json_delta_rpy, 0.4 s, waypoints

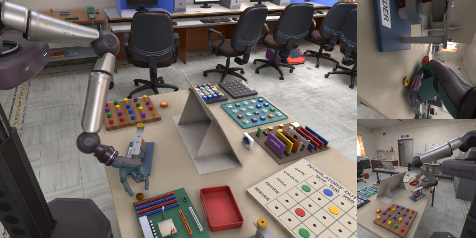R 485 -150 40, 36 -61 -70, 87 50 0, 25, tips 15 19 125, 15 74 125, 6 43 74, -10 40 66, -22 39 60. Camera 604 -729 749, 1 82 -57, 100 1 4

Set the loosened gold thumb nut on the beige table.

{"arm": {"position": {"x": -0.4, "y": 0.2, "z": -23.9}, "rotation": {"roll": 0.1, "pitch": 0.0, "yaw": 0.0}, "grip": 0.17, "thumb": {"thumb_x": 0.1, "thumb_y": 6.4, "thumb_z": 0.0}, "index": {"index_x": 0.1, "index_y": -5.5, "index_z": 0.0}, "middle": {"middle_x": 0.0, "middle_y": 0.0, "middle_z": 0.3}, "ring": {"ring_x": -0.1, "ring_y": 0.3, "ring_z": 0.2}, "little": {"little_x": 0.7, "little_y": 0.3, "little_z": -0.4}}}
